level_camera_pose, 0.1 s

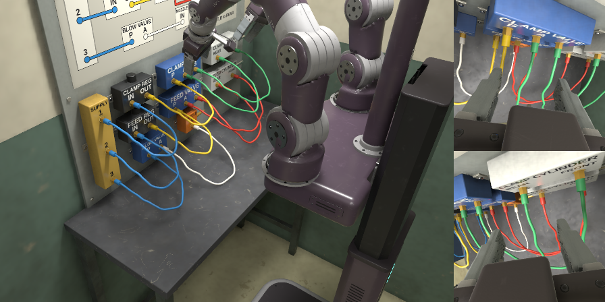R 70 490 1334, -54 84 -4, 53 37 76, 70. L -77 492 1124, -14 85 50, 53 -36 76, 70. Base. Camera 1693, 2 59 81, 100 -3 0
R518623584446584496553537576070 L481623531486585550553464576070 B500500500

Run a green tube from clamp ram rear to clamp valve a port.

R525617582447585496553537576074 L484618525487586550553464577074
